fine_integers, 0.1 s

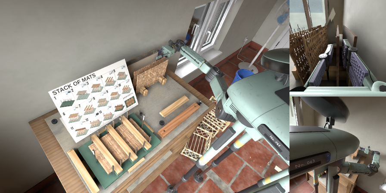R 807 135 150, -30 95 0, 95 30 0, 21. Base. Camera -54 702 891, 56 -34 -76, -41 -91 11
80748,13519,14998,-9811,-13349,-9829,2104,0,0,0

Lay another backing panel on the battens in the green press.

80765,13516,14983,-9811,-13353,-9820,7,-1,4,1
